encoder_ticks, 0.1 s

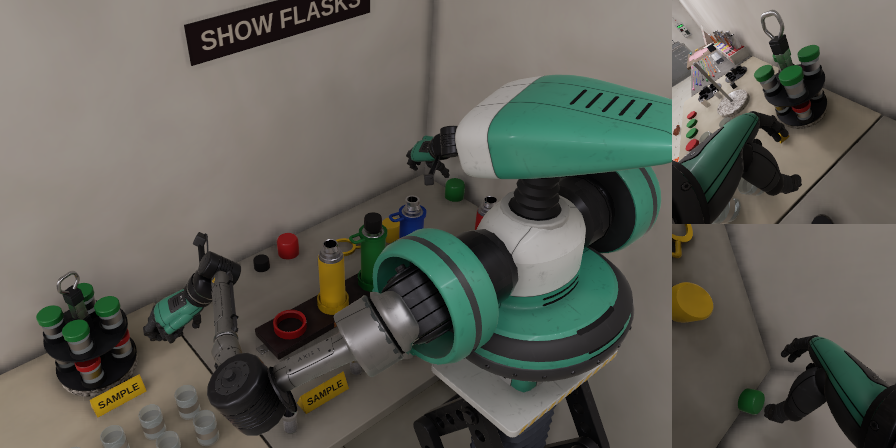R joints 86 58 -104 89 35 -51 31, 600 -379 163, 16 -56 -81, 96 28 0, 78, tips 15 1 124, 24 94 125, 6 93 125, -10 40 66, -21 39 59. L joints 36 60 -43 96 26 -81 107, 527 425 129, 25 -8 -96, -31 -95 0, 62, tips 15 -8 124, 24 -85 125, 7 -85 125, -10 -40 66, -22 -39 59. Torso joints 384. Base. Camera -470 718 1116, 65 -47 -60, -60 -80 -3
3026,2705,862,3066,2446,1466,2402,78,15,1,124,24,94,125,6,93,125,-10,40,66,-21,39,59,2452,2730,1555,3142,2343,1123,3265,62,15,-8,124,24,-85,125,7,-85,125,-10,-40,66,-22,-39,59,384,0,0,2048

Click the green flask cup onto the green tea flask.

2983,2676,862,2963,2390,1478,2439,78,15,1,124,24,94,125,6,93,125,-10,40,66,-21,39,59,2452,2730,1554,3141,2343,1123,3264,62,15,-8,124,24,-85,125,7,-85,125,-10,-40,66,-21,-39,59,384,0,0,2048
